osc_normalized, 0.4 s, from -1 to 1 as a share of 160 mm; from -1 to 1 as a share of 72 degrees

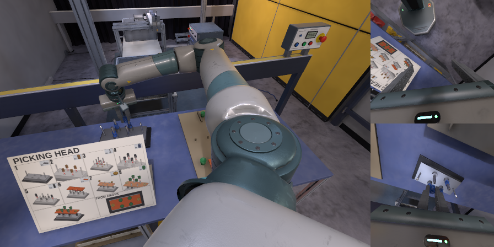R 612 -461 174, 21 -17 -96, 61 79 0, 17. L 499 155 366, 0 0 -100, 0 100 0, 128. Base. Head -62 45. Camera 95 -73 721, 33 -63 -70, -89 -46 0

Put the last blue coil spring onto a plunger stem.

[0.004, 0.001, -0.055, 0.000, 0.000, 0.000, 1.00, -0.002, -0.002, 0.001, 0.000, 0.000, 0.000, -1.00, 0.000, 0.000, 0.000, 0.000, 0.000]
